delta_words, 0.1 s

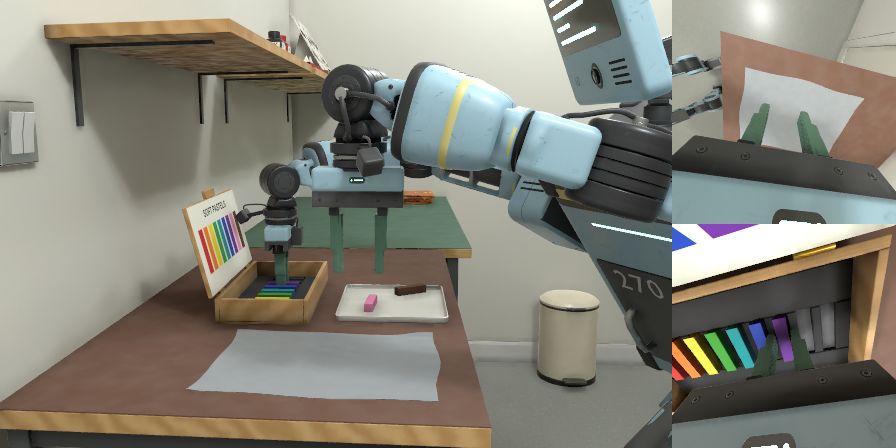R -117 326 1285, 0 100 0, 9 0 100, 20. L 26 177 784, -1 100 0, -99 -1 11, 40. Base. Camera 1152, 0 16 99, 100 2 0

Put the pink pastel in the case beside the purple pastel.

R up 6 open 10 L right 0 B500500500
